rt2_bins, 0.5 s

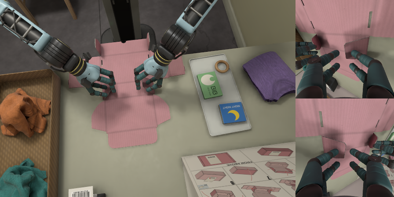R 575 -61 842, 22 49 -84, -12 87 47, 25, tips 18 -22 131, 19 20 131, -19 20 131, -19 -20 131. L 576 72 843, 22 -49 -84, 13 87 -47, 26, tips 19 22 131, 19 -20 131, -19 -20 131, -19 20 131. Base. Camera 865 67 1507, -33 2 -94, 12 99 -2

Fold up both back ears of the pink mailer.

0 128 138 116 128 128 128 203 129 129 128 128 128 128 128 128 128 128 128 128 128 118 116 128 128 128 201 128 127 128 128 128 128 128 128 128 128 128 128 128 128 128
